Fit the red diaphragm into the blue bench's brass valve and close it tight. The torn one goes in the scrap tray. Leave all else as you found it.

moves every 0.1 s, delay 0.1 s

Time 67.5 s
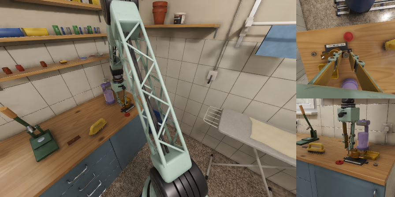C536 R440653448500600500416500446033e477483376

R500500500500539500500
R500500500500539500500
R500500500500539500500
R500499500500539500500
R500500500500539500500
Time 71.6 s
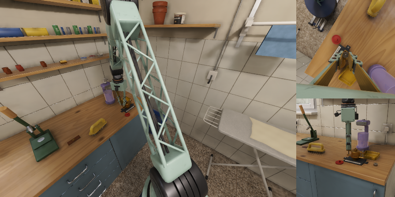C536 R440653448500600500401500512023e477483375

R500500499500461500500
R501500499500461500500
R501500499500461500500
R501500499500461500500
R501500499500460500500
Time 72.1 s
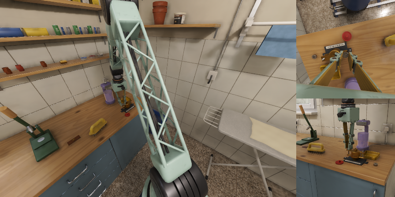C536 R440653448500600500419500441023e477483375

R501500499500460500500
R501500499500461500500
R501500500500461500500
R501500500500461500500
R501500500500461500500
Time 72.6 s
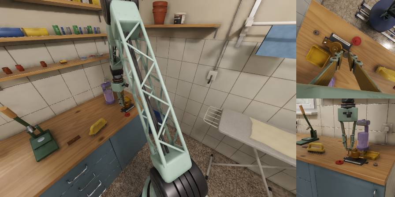C536 R440653448500600500482500402023e477483375

R501500500500461500500
R501500500500461500500
R501500500500460500500
R501500500500460500500
R501500500500461500500
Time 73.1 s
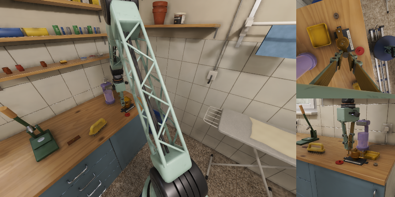C536 R440653448500600500553500415023e477483375

R501500501500461500500
R501500501500460500500
R501500501500460500500
R501500501500461500500
R500500501500463500500
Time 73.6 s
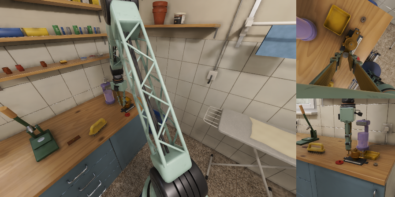C536 R440653448500600500597500475023e477483376

R500500501500468500500
R500500501500477500510
R500500501500489500500
hold
hold
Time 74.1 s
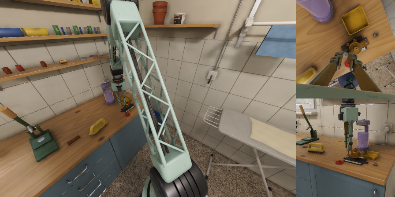C536 R440653448500600500597500525027e477483376

hold
hold
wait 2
R500500500500513500500
R500500500500526500500
R500500500500534500500
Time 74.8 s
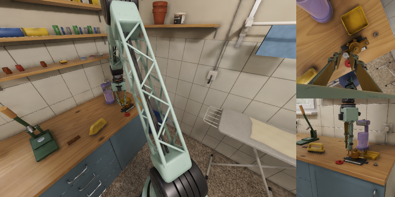C536 R440653448500600500599500517033e477483376

R500500500500539500500
R500500500500540500500
R500500500500540500500
R500500500500540500500
R500500500500539500500
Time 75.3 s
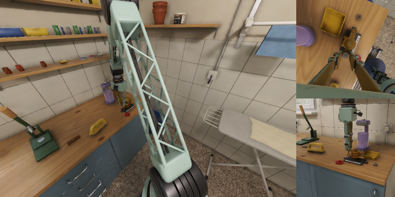C536 R440653448500600500586500448033e477483376

R500500500500539500500
R500500500500539500500
R500500500500539500500
R500500500500539500500
R500500500500539500500
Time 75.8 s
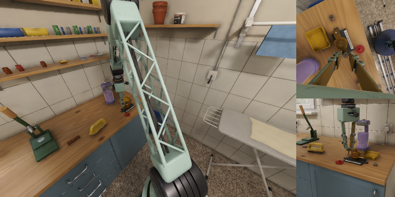C536 R440653448499600500527500404033e477483375

R500500499500539500500
R500500499499539500500
R500500500499540500500
R501500501500540500500
R500500500500539499500
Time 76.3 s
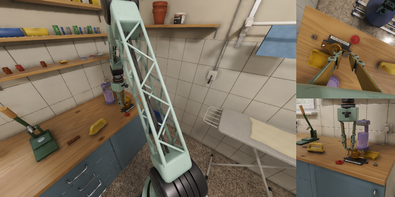C536 R440653448499600500454500411033e477483375

R500500500500539500500
R500500500500539500500
R501499500500540500500
R499500500500539500500
R499501500500539500500
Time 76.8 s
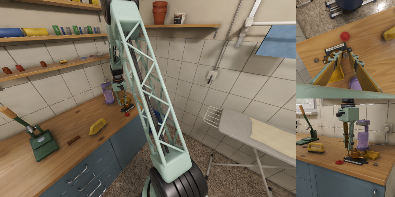C536 R440653448500600500406500467033e477483375

R500500500500540500500
R500500500500539500500
R500500500500539500500
R500500500500539500500
R500500500500539500500
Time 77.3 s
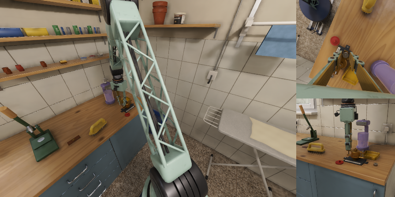C536 R440653448500600500408500540033e477483375

R500500500500540500500
R500500500500540500500
R500500500500539500500
R500500500500539500500
R500500500500539500500
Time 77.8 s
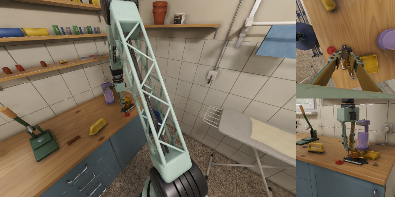C536 R440653448500600500460500592033e477483375

R500500500500540500500
R500500500500541500500
R500500500500537500500
R500499500500530500467
R500500500500520500500
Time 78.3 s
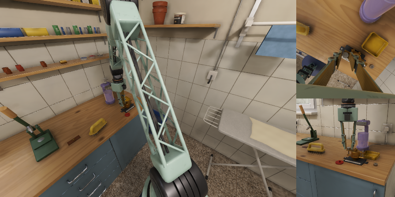C536 R440653448500600500533500594033e477483376

R500500500500510500500
R500500500500504500500
hold
hold
hold
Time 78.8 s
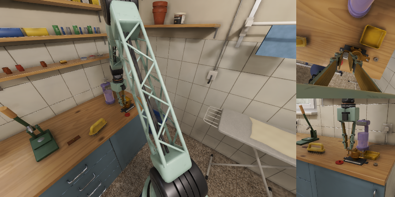C536 R440653448500600500552500586023e477483376

hold
R500500500500488500500
R500500500500475500500
R500500500500466500500
R500500500500462500500
R500500500500460500500
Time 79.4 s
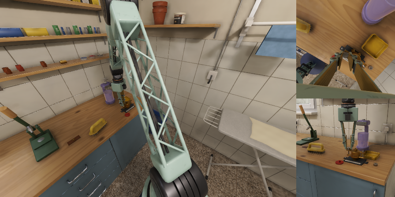C536 R440653448500600500522500598023e477483376

R500500500500459500500
R500500500500460500500
R500500500500460500500
R500500500500460501500
R500500500500461501500
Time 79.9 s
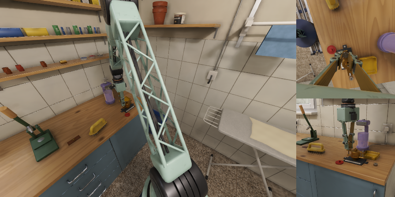C536 R440653448500600500442500581023e477483375

R500500499500461500500
R500500499500461499500
R500500499500461500500
R500500499500460500500
R500500499500460500500
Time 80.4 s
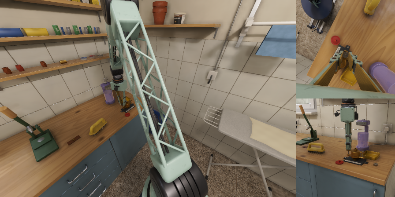C536 R440653448500600500402500520023e477483375

R500500499500461500500
R500500499500461500500
R500500499500461500500
R501500499500461500500
R501500499500461500500
